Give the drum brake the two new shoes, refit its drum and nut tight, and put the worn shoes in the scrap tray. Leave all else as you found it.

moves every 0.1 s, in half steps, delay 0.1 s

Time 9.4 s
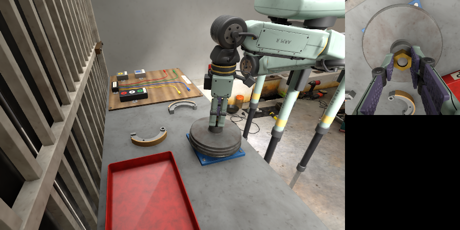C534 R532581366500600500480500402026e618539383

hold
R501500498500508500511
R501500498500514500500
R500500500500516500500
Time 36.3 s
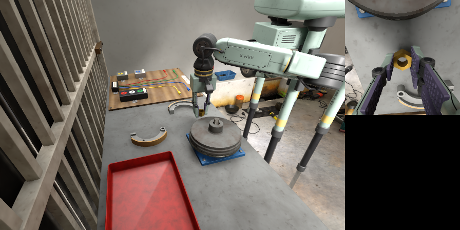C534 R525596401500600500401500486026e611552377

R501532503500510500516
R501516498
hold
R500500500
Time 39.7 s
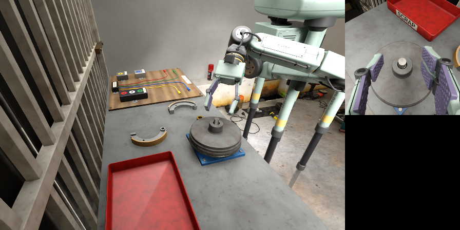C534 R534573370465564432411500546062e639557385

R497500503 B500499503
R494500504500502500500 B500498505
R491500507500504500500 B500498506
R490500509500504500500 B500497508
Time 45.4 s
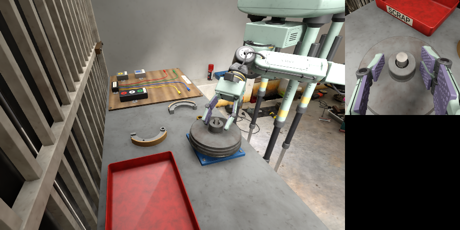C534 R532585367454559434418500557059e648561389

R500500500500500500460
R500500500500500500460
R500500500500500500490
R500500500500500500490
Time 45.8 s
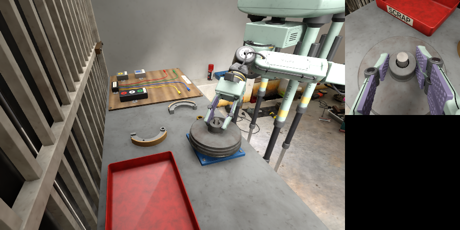C534 R532585367455559434418500557043e648561389

R500500500500500500490
hold
hold
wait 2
R500468500
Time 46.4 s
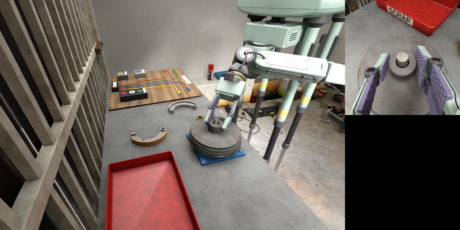C534 R532585367455559434417500556043e648561389

R500436500
R500410500
R503398499
R505402483497498503500
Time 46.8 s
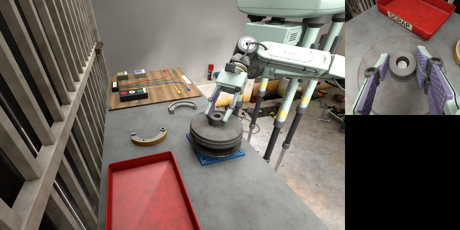C534 R532576367455561435418500557042e647556389

R511414459497494503500
R517448429497490503500
R523480405497488503500e511506505
R525510395497488501500e513520501
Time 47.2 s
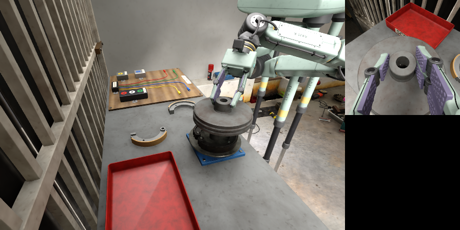C534 R534561358457560433415500553042e646551390

R527526396497490501500e507528499
R525542404497490501500e506536496
R524554412499488502500e502536494
R518566427499488502500e499538493
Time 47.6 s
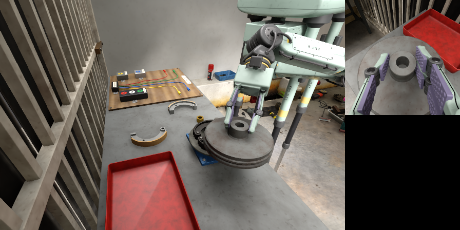C534 R539568335463560429411500546042e648557389

R516576442498490499500e497542492
R511580463498490499500e499544493
R507574479499492502500e502542496
R502554496499496502500e503534499
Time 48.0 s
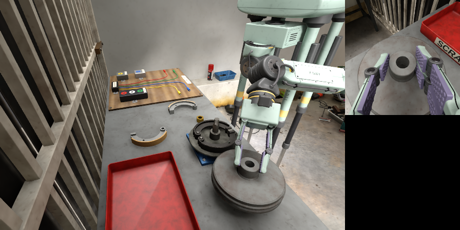C534 R542585322469560426408501539042e648566388

R502536501500498500517e500518500
R500512504
R500500504
hold
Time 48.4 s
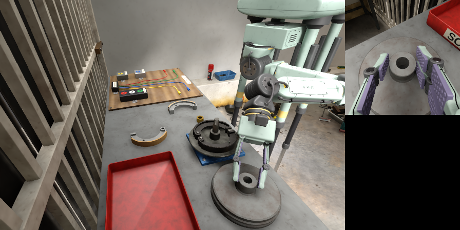C534 R543594320471559425407500537047e648571387

hold
hold
hold
hold
hold
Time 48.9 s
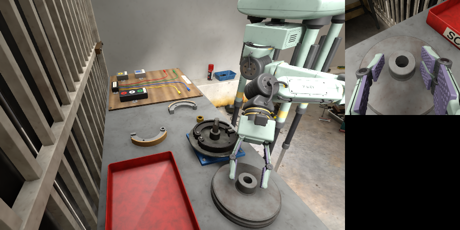C534 R543594321471560425407500537059e648571387

R500474500500502500500
R498446504500504500468
R495434528499516502500e514462513
R487438555497528501500e528474521
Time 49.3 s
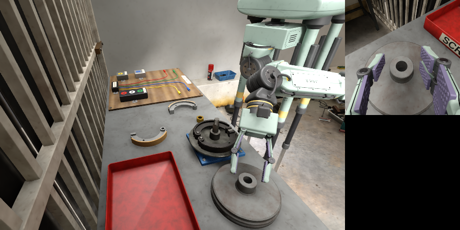C534 R543589321470560426407500538058e648569388

R484446578497536501500e535488526
R479460589500538500500e531496524
R478468593500538500500
R478472597500538500500
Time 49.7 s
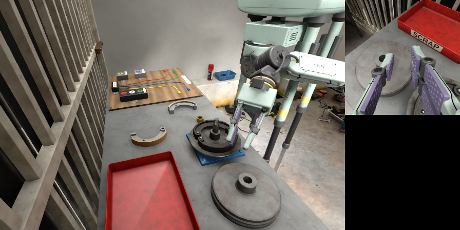C534 R539577338451559436421500561027e654565392

R477478599499538502500
R477486599499538502500
R477494599502538501500
R477500599502538501500
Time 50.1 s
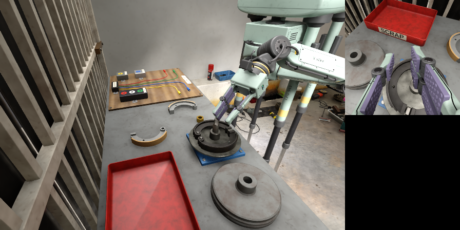C534 R534572360435558451440501580027e659567396

R477514599500540500500
R480530594500540500500
R484546567501534503500
R490552539501526503500
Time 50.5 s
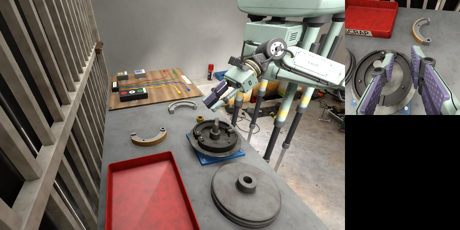C534 R530576380424557471465501594027e661573397

R495536517500516500500
R499512506
hold
hold
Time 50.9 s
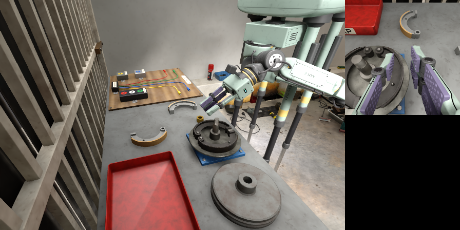C534 R529582383421557478474501597027e661582399

R501524498502502501494
R501546498
R500554500
R500544500e508520512
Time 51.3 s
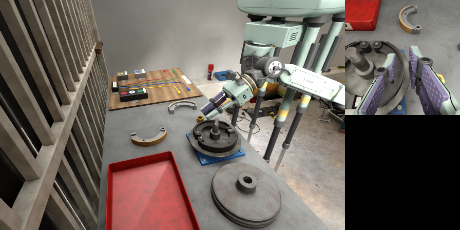C534 R529589383420557479475500597021e662586400

R500526500e506506507
hold
R500502500501500498500
R500502500501500498478
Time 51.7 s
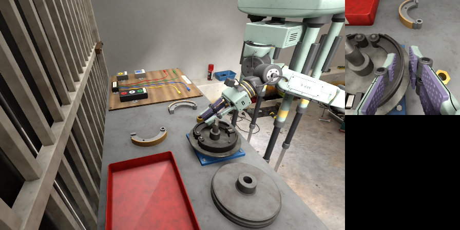C534 R529593383420557479475500597021e663589402

hold
hold
hold
hold
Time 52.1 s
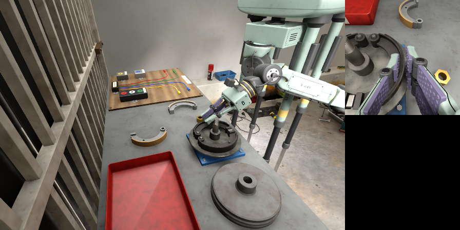C534 R529593383420557479475500597010e663588401

hold
hold
hold
hold
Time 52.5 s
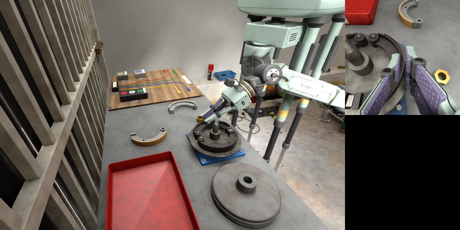C534 R529593383420557480475500597007e663588401

hold
R500478500
R500452500
R500436500
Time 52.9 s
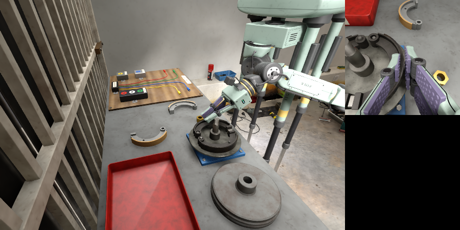C534 R529592383421557480475500597007e663587401

R499432497
R490426493
R478424484500498500500
R462452458500496500500
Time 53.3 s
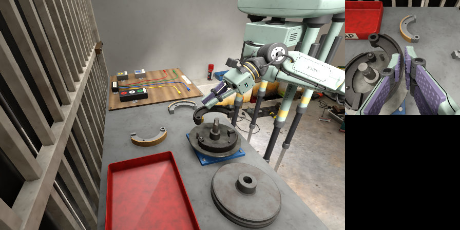C534 R528575382421558479475500597007e660577397

R445480429499494502500
R439500413499494502500
R441504408499494502500
R442508406499494502500
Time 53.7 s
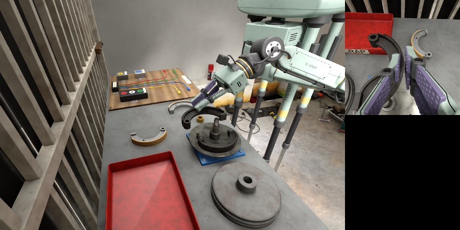C534 R516571367422558477471499596007e649570389

R444510407497492501500
R446512407497492501500
R447512406498492499500
R447516406498494499500
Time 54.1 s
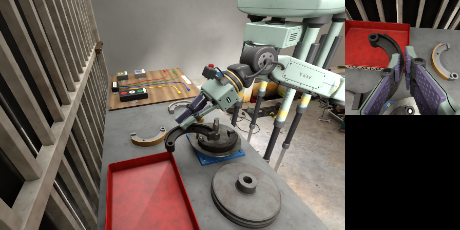C534 R504573347423558474467499594007e636570381

R447518406497494501500
R449524406499492502500
R449526406499492502500
R450534409498492499500
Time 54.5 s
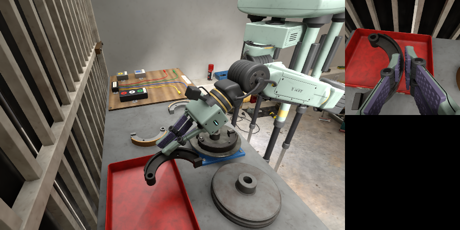C534 R494576330424558471464499593007e622570376

R454542415498492499500
R464552432
R478554456497496501500
R492536479497496501500
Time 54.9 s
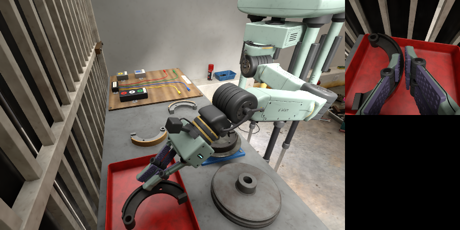C534 R484586312425558468460499592007e607573373

hold
hold
hold
R496520505
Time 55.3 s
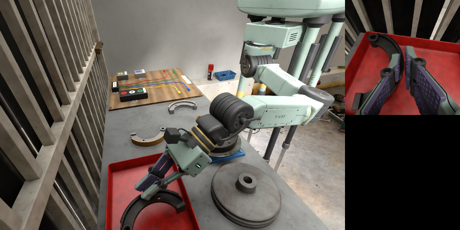C534 R483589310425557466458500591007e606575373

R492540509
R492548508
R497544501
R500536500
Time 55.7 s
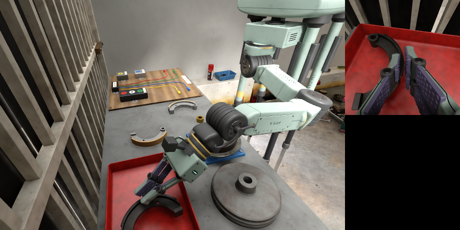C534 R482596311425557466458500591007e606578373

R500528500500500500515
hold
R500504500
hold
